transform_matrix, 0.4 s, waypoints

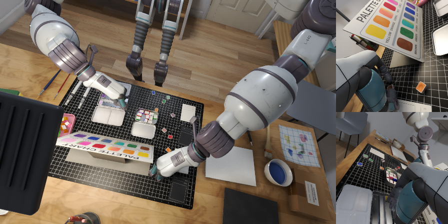R 624 7 31, 5 20 -98, 25 95 21, 0, tips 29 54 100, 26 60 154, 8 54 93. L 836 259 8, 14 5 -99, -59 80 -4, 9, tips 24 -37 133, 26 -79 136, 9 -54 92. Base. Camera 948 177 654, -49 5 -87, -21 96 17
right matrix: -0.968 0.248 0.051 0.624 0.253 0.946 0.203 0.007 0.002 0.210 -0.978 0.031; gripper: 0.000; thumb: 0.029 0.054 0.100; index: 0.026 0.060 0.154; middle: 0.008 0.054 0.093
left matrix: -0.791 -0.595 0.143 0.836 -0.594 0.803 0.054 0.259 -0.147 -0.042 -0.988 0.008; gripper: 0.009; thumb: 0.024 -0.037 0.133; index: 0.026 -0.079 0.136; middle: 0.009 -0.054 0.092
base: 0.000 0.000 0.000

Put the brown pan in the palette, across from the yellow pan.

right matrix: -0.967 0.248 0.049 0.624 0.253 0.947 0.199 0.007 0.003 0.205 -0.979 0.028; thumb: 0.029 0.055 0.100; index: 0.026 0.059 0.154; middle: 0.008 0.054 0.094
left matrix: -0.791 -0.595 0.142 0.836 -0.594 0.803 0.054 0.259 -0.146 -0.042 -0.988 0.008; gripper: 0.001; thumb: 0.024 -0.042 0.133; index: 0.028 -0.070 0.136
